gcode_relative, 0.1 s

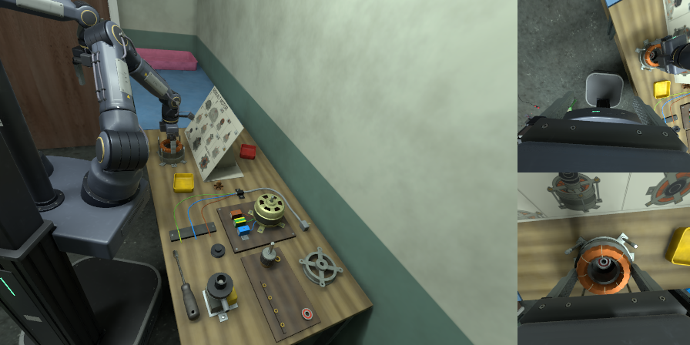R 468 -189 74, 0 0 -100, -88 -48 0, 98. L 375 37 340, 0 0 -100, 0 -100 0, 110. Base. Camera -528 -554 780, 79 -4 -61, 8 -98 18

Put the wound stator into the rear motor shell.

T1 G91 G1 X0.2 Y-0.1 Z0.8 A0.0 B0.0 C0.0 S109.8
